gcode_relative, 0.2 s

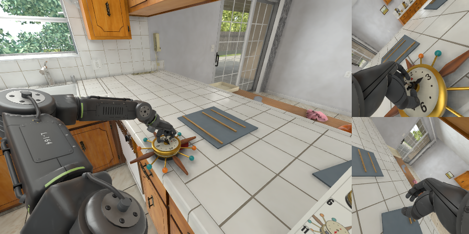R 649 91 342, 19 6 -98, 85 49 19, 22, tips 13 22 105, 20 56 106, 5 57 105, -8 33 56, -18 32 50. L 359 542 65, 1 0 -100, -100 3 -1, 15, tips 14 -20 90, 14 -59 92, 5 -37 60, -8 -33 52, -18 -33 47. Base. Head 56 29. Camera 103 79 478, 48 73 -48, 83 -55 0

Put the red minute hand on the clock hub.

T1 G91 G1 X0.0 Y0.0 Z0.0 A0.0 B0.0 C0.0 S22.4
T2 G91 G1 X0.0 Y0.0 Z0.0 A0.0 B0.0 C0.0 S15.6
T2 M100 (ring) 0.1 0.0 1.6
